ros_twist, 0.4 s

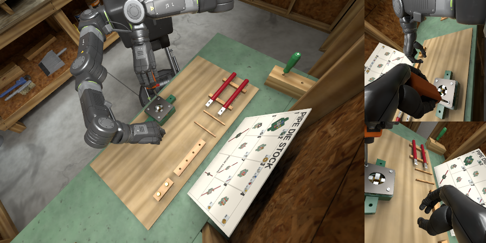R 671 -132 129, 0 0 -100, 1 100 0, 15, tips 15 32 124, 24 62 125, 6 62 125, -10 40 66, -22 39 59. L 468 -75 210, 3 2 -100, -95 30 -2, 36, tips 16 -21 124, 21 -72 125, 4 -72 125, -12 -68 120, -28 -68 109. Base. Camera 933 -42 742, -41 5 -91, 34 93 -10

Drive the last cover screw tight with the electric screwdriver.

right_twist: {linear: {x: 0.000, y: 0.001, z: 0.000}, angular: {x: 0.00, y: 0.00, z: 0.00}}
right_gripper: {position: 0.015}
right_thumb: {thumb_x: 0.000, thumb_y: 0.000, thumb_z: 0.000}
right_index: {index_x: 0.000, index_y: 0.000, index_z: 0.000}
right_middle: {middle_x: 0.000, middle_y: 0.000, middle_z: 0.000}
right_ring: {ring_x: 0.000, ring_y: 0.000, ring_z: 0.000}
right_little: {little_x: 0.000, little_y: 0.000, little_z: 0.000}
left_twist: {linear: {x: -0.001, y: 0.001, z: -0.002}, angular: {x: -0.01, y: -0.01, z: -0.02}}
left_gripper: {position: 0.020}
left_thumb: {thumb_x: -0.005, thumb_y: 0.001, thumb_z: 0.000}
left_index: {index_x: 0.000, index_y: 0.000, index_z: 0.000}
left_middle: {middle_x: -0.001, middle_y: -0.003, middle_z: 0.001}
left_ring: {ring_x: 0.001, ring_y: 0.003, ring_z: 0.000}
left_little: {little_x: 0.000, little_y: 0.000, little_z: 0.000}
cmd_vel: {linear: {x: 0.000, y: 0.000}, angular: {z: 0.000}}
